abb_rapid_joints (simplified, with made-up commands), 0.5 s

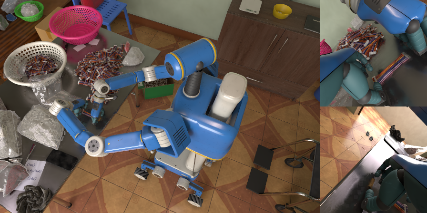R joints 57 8 -46 74 67 -70 -32, 528 174 749, 1 3 -100, 0 100 3, 23, tips 17 20 107, 17 74 108, 6 44 74. L joints 57 42 -44 60 -78 80 106, 644 175 761, 0 -4 -100, 4 100 -4, 20, tips 17 -22 106, 17 -72 108, 6 -43 72. Torso joints 467. Base. Camera -39 623 1947, 19 -49 -85, -90 -42 4
T_ROB_R: MoveAbsJ [56.5,7.6,-45.8,74.3,66.6,-70.2,-31.8], v10, fine, tool0;
T_ROB_R: g_MoveTo 23.5;
T_ROB_R: Set_thumb [16.7,20.2,106.6];
T_ROB_R: Set_index [16.7,73.6,107.6];
T_ROB_R: Set_middle [6.3,43.7,74.2];
T_ROB_L: MoveAbsJ [57.5,42.1,-43.9,60.0,-77.7,79.7,106.2], v10, fine, tool0;
T_ROB_L: g_MoveTo 20.4;
T_ROB_L: Set_thumb [17.1,-22.1,106.4];
T_ROB_L: Set_index [16.7,-71.8,108.0];
T_ROB_L: Set_middle [6.3,-43.2,72.4];
Set_torso [467.3];
Set_base [0.0,0.0,0.0];

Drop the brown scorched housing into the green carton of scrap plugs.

T_ROB_R: MoveAbsJ [56.0,7.1,-46.2,73.0,66.6,-69.5,-32.9], v20, fine, tool0;
T_ROB_R: Set_thumb [16.4,19.6,106.8];
T_ROB_R: Set_index [16.8,73.4,107.6];
T_ROB_R: Set_middle [6.3,43.9,74.2];
T_ROB_L: MoveAbsJ [60.0,43.6,-43.3,61.4,-76.5,82.0,108.9], v80, fine, tool0;
T_ROB_L: Set_thumb [17.0,-22.2,106.2];
T_ROB_L: Set_index [16.7,-72.0,107.9];
T_ROB_L: Set_middle [6.3,-43.2,73.6];
